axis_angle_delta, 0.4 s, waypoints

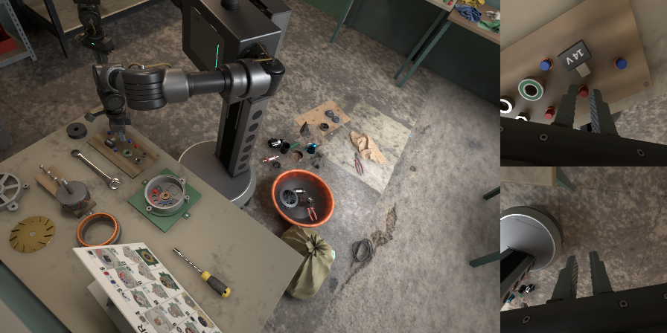R 418 -323 122, 0 0 -100, 60 -80 0, 18. L 486 0 37, 0 0 -100, -37 -93 0, 20. Base. Camera 646 783 973, -45 -37 -81, -80 58 18

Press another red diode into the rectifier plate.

right position: 0.0 0.0 0.0; rotation: -0.05 -0.45 0.89 0.2
left position: 0.0 0.0 -0.6; rotation: -0.17 -0.02 0.98 0.6; gripper: 0.0
base: 0.0 0.0 0.0
